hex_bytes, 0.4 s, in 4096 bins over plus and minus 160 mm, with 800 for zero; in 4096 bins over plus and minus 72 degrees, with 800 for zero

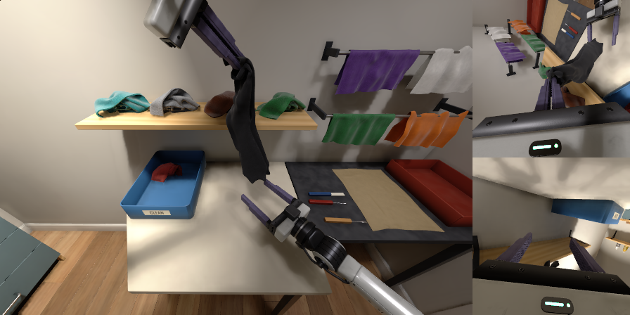R 71 433 368, -63 0 78, -78 1 -63, 100. L 2 43 401, 60 64 48, -50 77 -40, 5. Base. Head 0 38. Camera 577, 0 61 79, 100 0 0

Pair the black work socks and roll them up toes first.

80080080080080080038A80D81F8DB7FC897873FC7800800800800800
